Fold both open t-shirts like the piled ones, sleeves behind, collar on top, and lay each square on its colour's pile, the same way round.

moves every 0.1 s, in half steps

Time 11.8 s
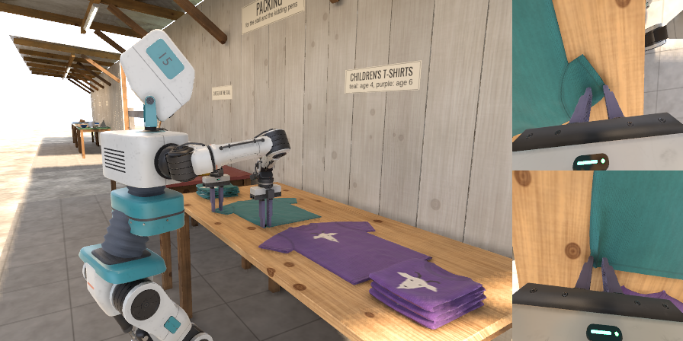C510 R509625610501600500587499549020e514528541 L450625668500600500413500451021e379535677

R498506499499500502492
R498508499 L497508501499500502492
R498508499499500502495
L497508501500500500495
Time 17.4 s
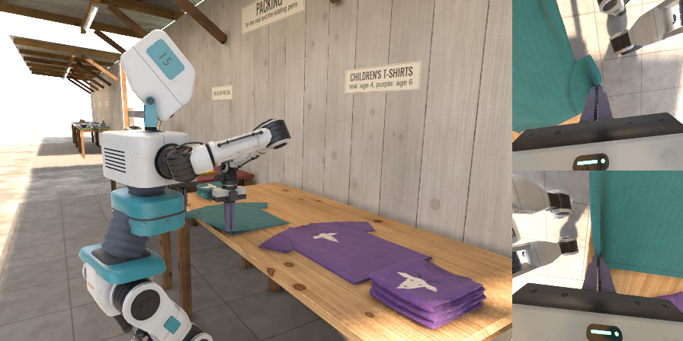C510 R471621589498600498587502550004e514520537 L412620647499600500413499450004e347533679

R504492501495502509500 L511480506499500504500
R503490503493502512500 L514476508499500504500
R505488504492500514500 L517470511498500506500
R507486505492500516500 L521466512495500507500
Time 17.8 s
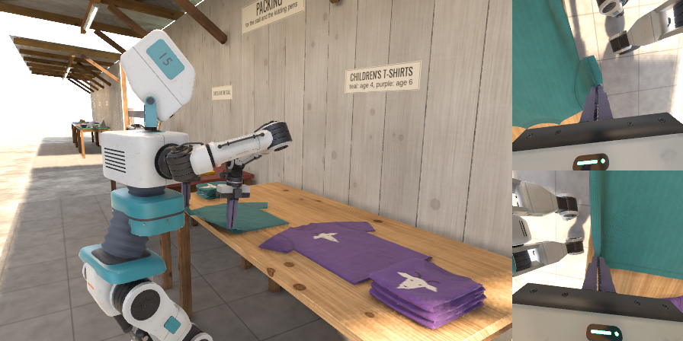C510 R472619589489599493586513549004e515521535 L416614649495600498413495450004e350530679

R509486505491500518500 L527466514495500507500
R509486505488500519500 L530466518496500509500e537476499
R511486506488500519500 L532466518496500509500
R512486507491500518500 L533466519495500509500
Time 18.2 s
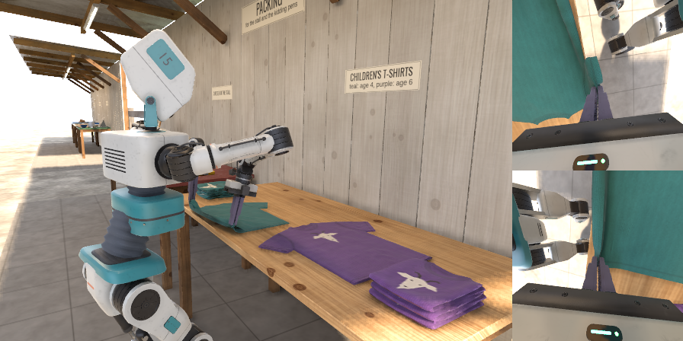C510 R474616591475596485583529547004e516525534 L422607653489599494414487451004e358526678

R514486508491500518500 L537468521494500511500
R514490508488500519500 L541470522494500511500
R514492508488500519500 L542478525494500511500
R514494508489500517500 L544486525494500511500
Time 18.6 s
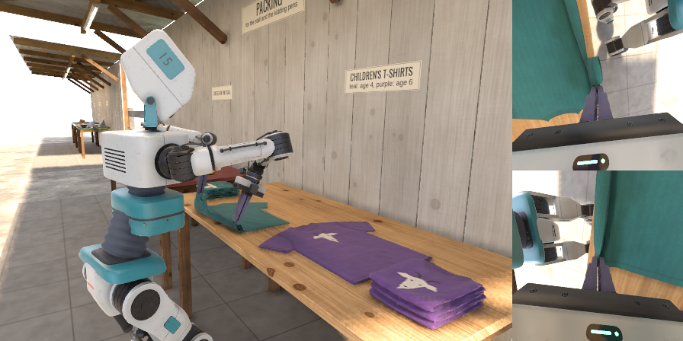C510 R477613592461589478578545544004e516530536 L432601658480597488416477452004e369524677

R516498508489500517500 L544494525496500511500
R516500508491500518500 L544500525496500509500
R514502509491500518500 L542502525495500509500
R514502509490500515500 L540500524495500509500
